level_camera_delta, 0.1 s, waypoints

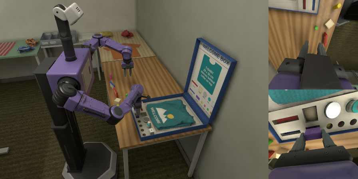R 18 978 1038, 0 100 0, 23 0 -97, 55. L -58 795 1287, 0 100 0, -99 0 -16, 33. Base. Camera 1056, 0 59 80, 100 0 0

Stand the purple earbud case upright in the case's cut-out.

R500505500500500499497 L500500499500500500500 B500500499
